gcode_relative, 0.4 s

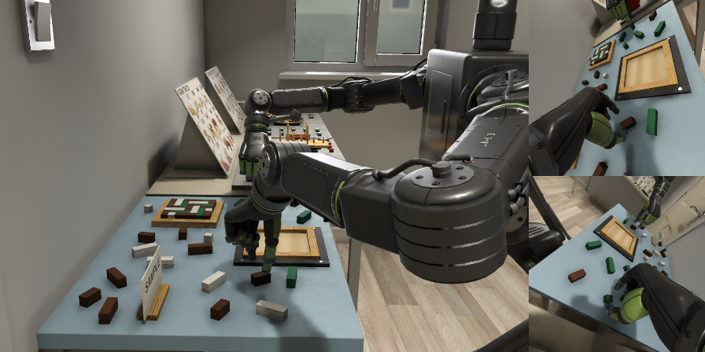R 451 -266 45, -1 0 -100, -9 100 0, 19, tips 15 23 125, 15 71 125, 6 43 74, -10 40 66, -22 39 60. L 408 152 46, 0 1 -100, -58 81 0, 21, tips 15 -22 125, 15 -71 125, 6 -44 74, -10 -40 66, -22 -39 60. Base. Camera 318 911 419, 10 -95 -28, -99 -11 1

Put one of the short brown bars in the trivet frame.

T2 G91 G1 X-2.5 Y-0.7 Z-12.9 A-0.5 B0.2 C-0.5 S20.5
